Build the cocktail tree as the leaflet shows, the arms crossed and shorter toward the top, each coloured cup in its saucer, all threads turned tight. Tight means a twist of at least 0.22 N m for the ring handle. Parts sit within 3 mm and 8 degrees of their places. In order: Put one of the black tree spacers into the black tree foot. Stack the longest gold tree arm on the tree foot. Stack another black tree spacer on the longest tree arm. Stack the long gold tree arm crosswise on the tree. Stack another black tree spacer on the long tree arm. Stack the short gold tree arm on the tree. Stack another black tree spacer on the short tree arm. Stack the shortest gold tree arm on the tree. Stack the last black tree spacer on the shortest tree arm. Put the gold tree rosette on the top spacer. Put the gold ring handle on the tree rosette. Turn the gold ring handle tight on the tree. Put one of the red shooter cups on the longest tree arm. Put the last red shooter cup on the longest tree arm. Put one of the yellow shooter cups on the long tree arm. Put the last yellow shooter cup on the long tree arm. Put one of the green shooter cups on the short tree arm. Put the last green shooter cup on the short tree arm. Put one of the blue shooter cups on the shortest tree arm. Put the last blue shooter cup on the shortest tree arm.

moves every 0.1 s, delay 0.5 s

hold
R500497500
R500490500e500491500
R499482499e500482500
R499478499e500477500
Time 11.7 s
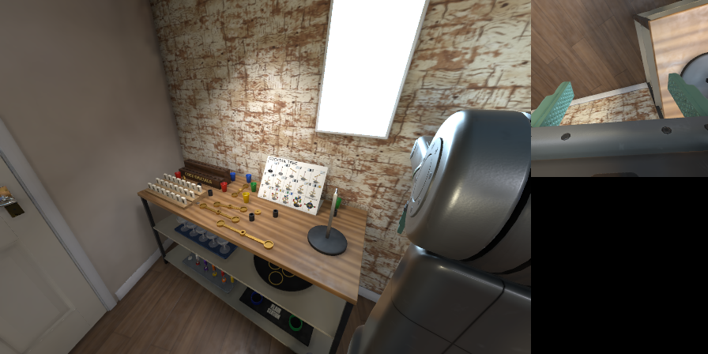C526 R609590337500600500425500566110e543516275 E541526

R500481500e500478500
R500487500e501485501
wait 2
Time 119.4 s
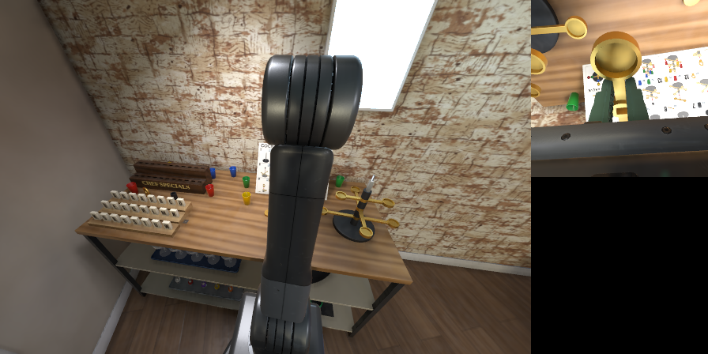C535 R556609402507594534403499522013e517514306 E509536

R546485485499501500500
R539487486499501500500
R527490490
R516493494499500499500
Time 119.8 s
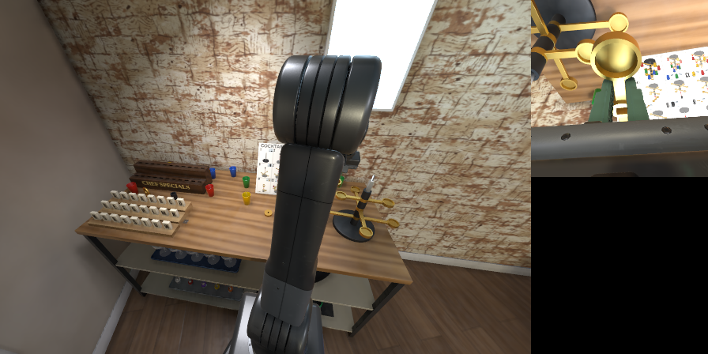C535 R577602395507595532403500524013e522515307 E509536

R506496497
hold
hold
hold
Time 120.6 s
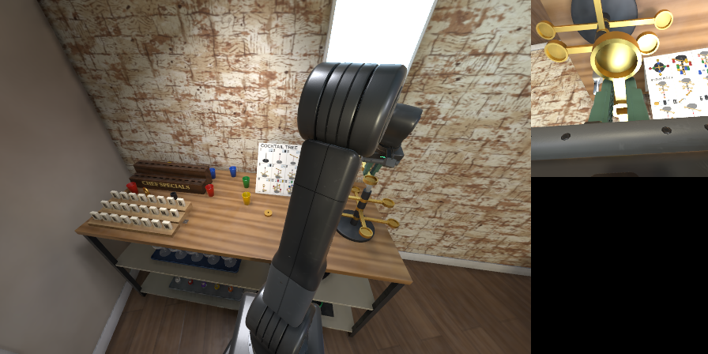C535 R599595388508595529403500524013e529516310 E509536

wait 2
R504499498
R510500497
R517502495
R521503494
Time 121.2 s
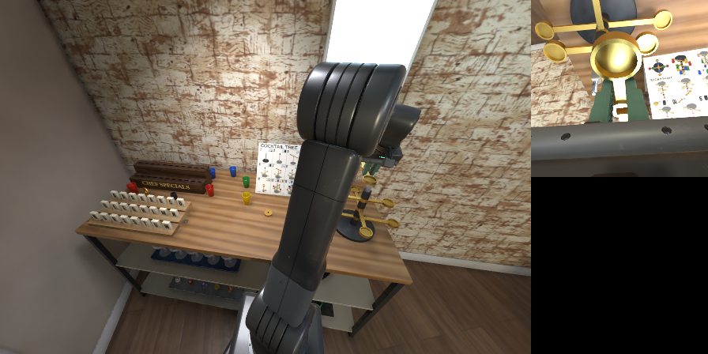C535 R598595388508595529403500524013e528516309 E509536

R517508495
R510513497
R504517498
R500519498
R498518499
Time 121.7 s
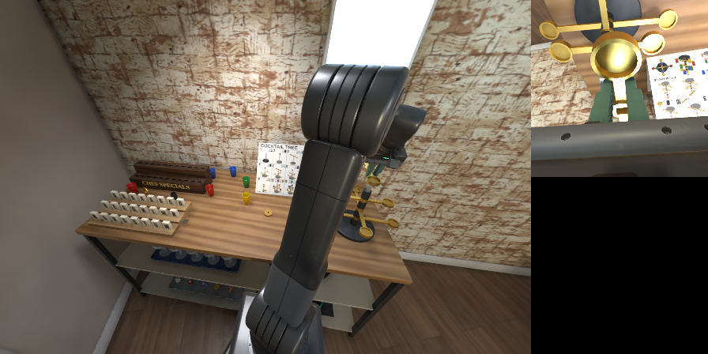C535 R604596387507595529403500524013e532517311 E509536

R499515500
R499514499
R499516499
R499519499
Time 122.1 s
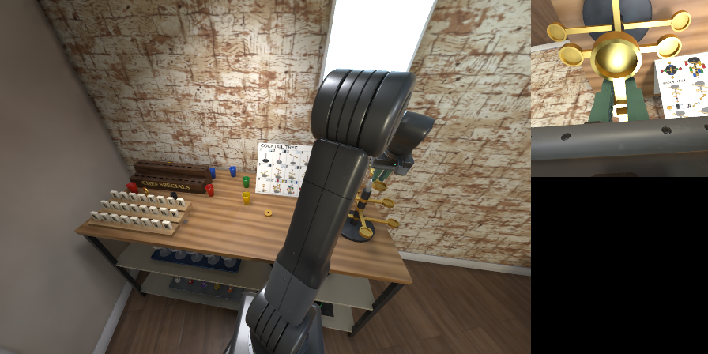C535 R608604386508595529403500524013e535518314 E509536

R498521499
R499517499
R499511499500500500516
R499505499
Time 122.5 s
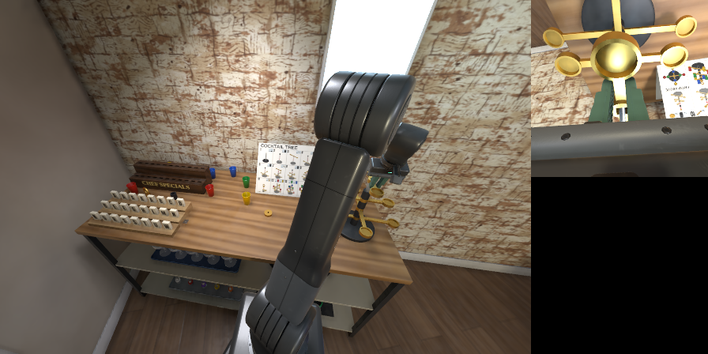C535 R608611386508595529403500524013e536519315 E509536

hold
hold
hold
hold
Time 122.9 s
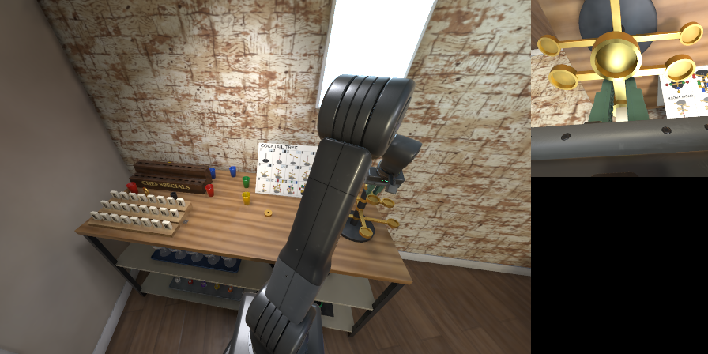C535 R608619386508595529403500524013e538520318 E509536

R498494496
R497488492
R494481487
R491478485500500500521
R484483489
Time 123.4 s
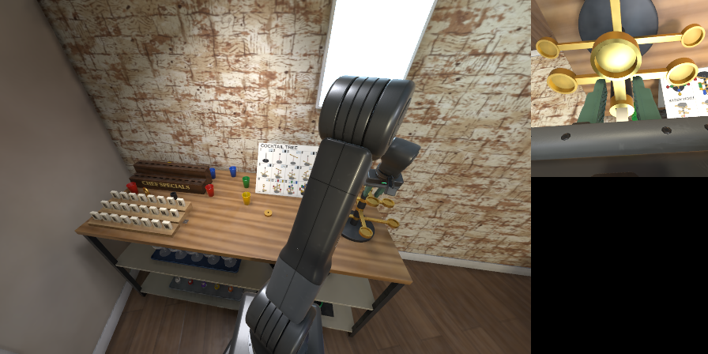C535 R608619386507595529403500524029e539520318 E509536

R475491496501499500500
R463498505501498500500
R453503510501498500500
R447507513501498500500
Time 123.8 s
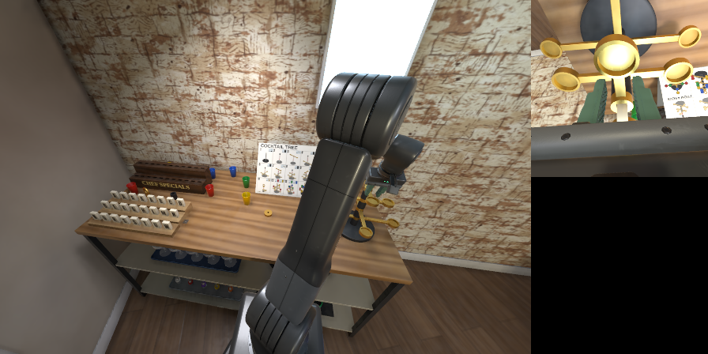C535 R607614382508595529403500525029e535518312 E509536

R445507514501498500500
R445507515501498500500
R444507514501498500500
R445507514501498500500
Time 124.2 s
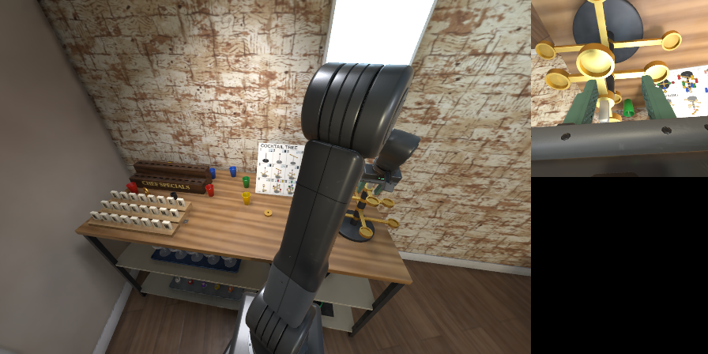C535 R595611382507595530403500523050e526515307 E509536

R445507514501498500500
R445507514502498500500
R445507514502497501500
R445508515
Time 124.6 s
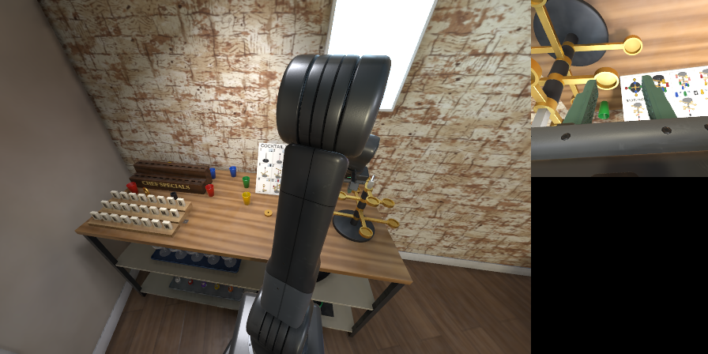C535 R571614388507595531402500520050e519514303 E509536

R446508515501498500500
R445508515501498500500
R445507514502497500500
R446508515
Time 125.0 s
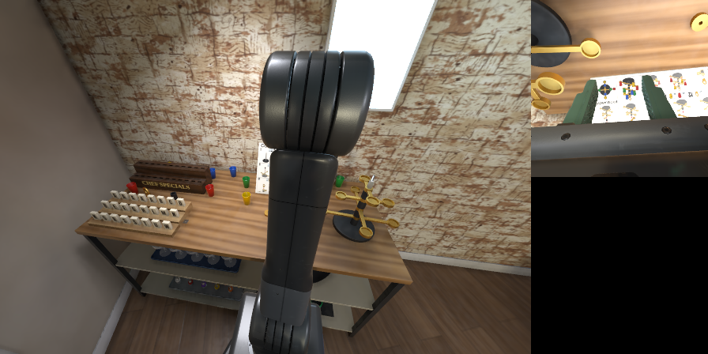C535 R545618395506594534401500517050e514513302 E509536

R446509515501497501500
R446509515501497501500
R446510515501496501500
R446511515501496500500
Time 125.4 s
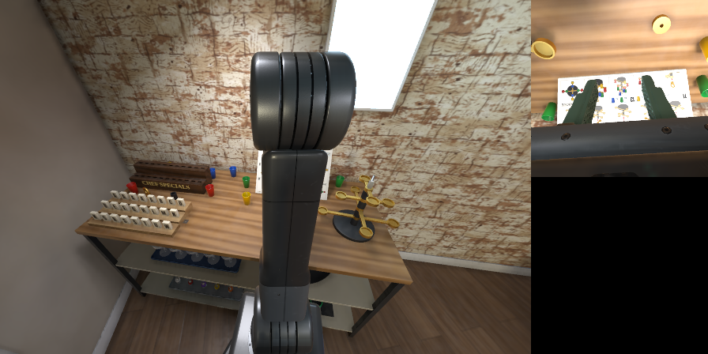C535 R521621402506593535401501514050e510514305 E509536

R447511516501496500500
R447512516501496501500
R447512516501495501500
R447513516501495500500
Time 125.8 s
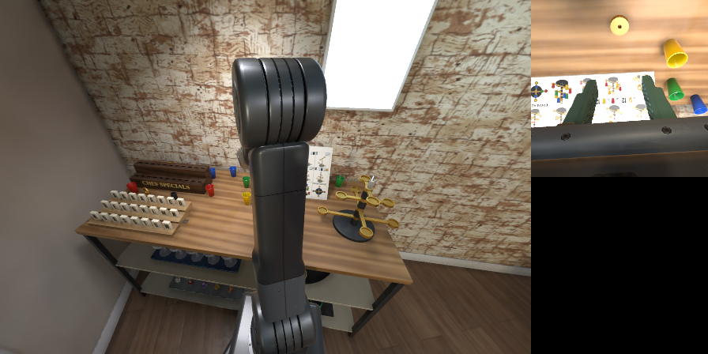C535 R498625408504593537400500510050e503516313 E509536

R447514515501495500500
R447514515501494501500
R448514515501494501500
R448514516501494501500
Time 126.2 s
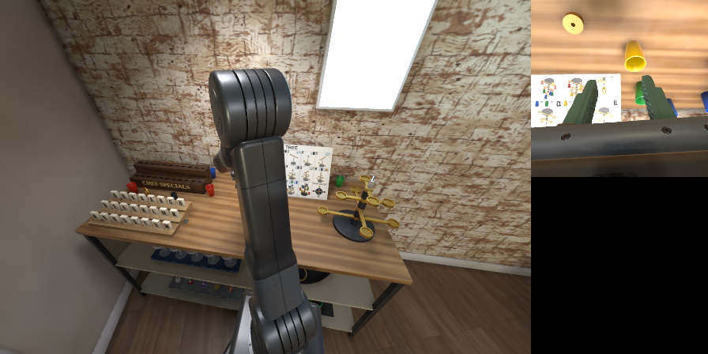C535 R478630414502593538400500505050e493520322 E509536

R448515516501494501500
R448515515501494501500
R449514515501494501500
R448514515501493501500
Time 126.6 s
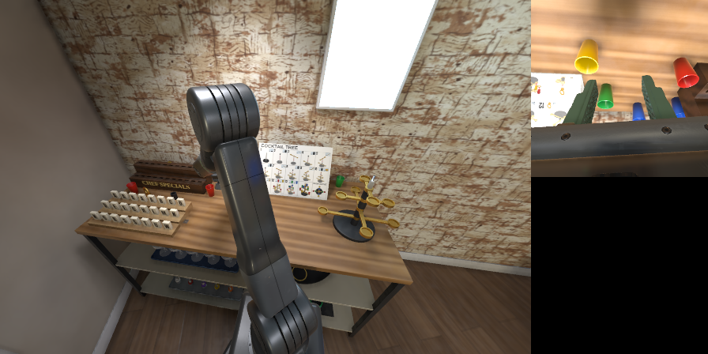C535 R454636421499592539400500497050e481527331 E509536

R448515515501493500500
R448515515501493500500
R448515515502493501500
R448515514502493501500
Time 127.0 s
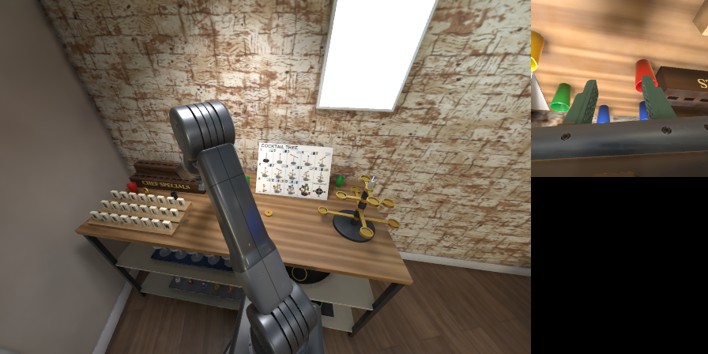C535 R432643428495592539401500488050e468537339 E509536

R448515514501493501500
R448515514501494501500
R449515513502494501500
R453514512502495501500
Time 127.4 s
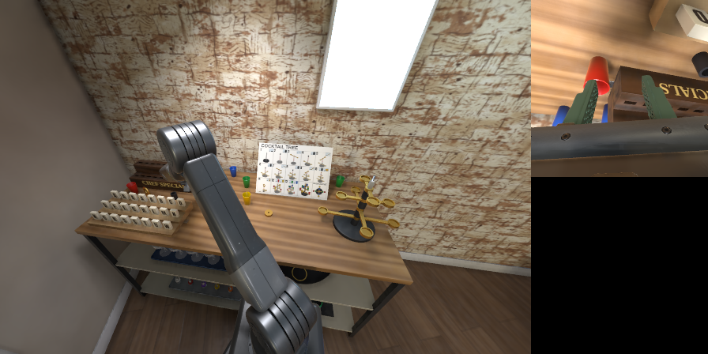C535 R409650435492591540402501478050e455550345 E509536

R459512510501496501500
R471508508501497501500
R482504504
R492500501
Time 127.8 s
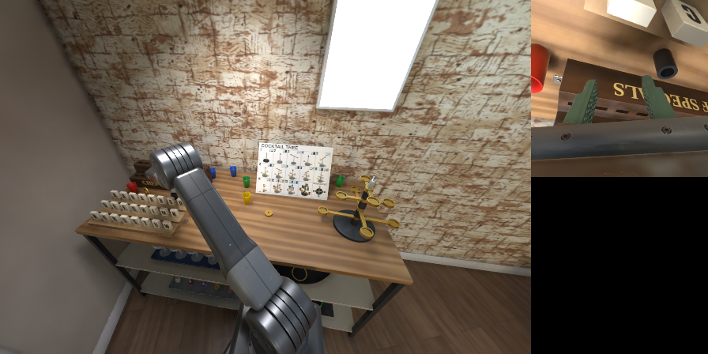C535 R384658442487591540405500468050e442568350 E509536

hold
hold
hold
hold
